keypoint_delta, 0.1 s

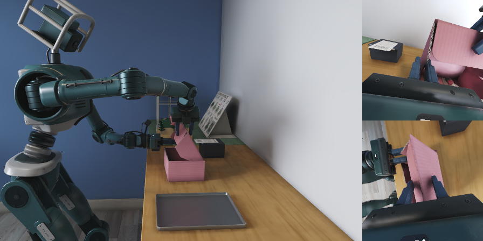R 17 293 1350, -3 89 46, 99 -3 12, 45. L -17 357 1449, 100 2 8, 8 0 -100, 13. Base. Camera 473, 0 18 98, 100 -1 0

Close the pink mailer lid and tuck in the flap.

R500501500505500501496501499 L487499499499501501499501501 B500500500
